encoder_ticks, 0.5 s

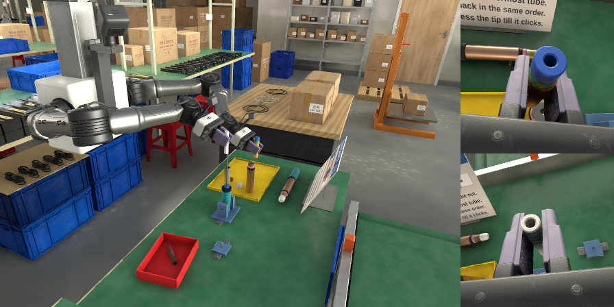R joints 105 23 -100 100 38 -79 -88, 652 -58 1086, 90 -7 -42, -8 -100 0, 13. L joints 95 44 -109 102 20 -48 -91, 678 206 947, 90 -11 -42, -13 -99 0, 18. Torso joints 238. Base. Camera 1030 -935 1496, -34 83 -44, 92 40 3
3245,2309,915,3191,2476,1152,1042,13,3128,2551,807,3214,2270,1503,1016,18,238,0,0,2048

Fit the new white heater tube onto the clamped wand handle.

3242,2188,926,3144,2492,1025,1110,10,3128,2550,807,3214,2270,1504,1016,15,238,0,0,2048
